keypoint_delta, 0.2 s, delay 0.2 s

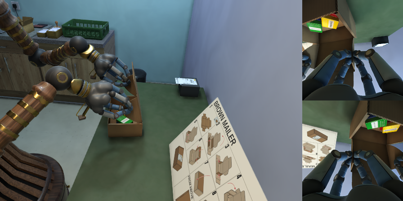R -67 491 675, 76 58 28, 8 -52 85, 6, tips 0 -12 179, 12 1 178, -1 13 178, -11 -2 179. L -91 491 899, 81 58 -11, -26 53 81, 6, tips 0 13 178, 11 -1 178, -1 -12 178, -12 2 178. Base. Camera 1453, 4 55 83, 100 -6 0

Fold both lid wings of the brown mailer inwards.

R456559517536446483534449472t500508496i490493494m498496497r513504493 L461558474532447524528451534t500493496i489505494m500507496r511493494 B500500500
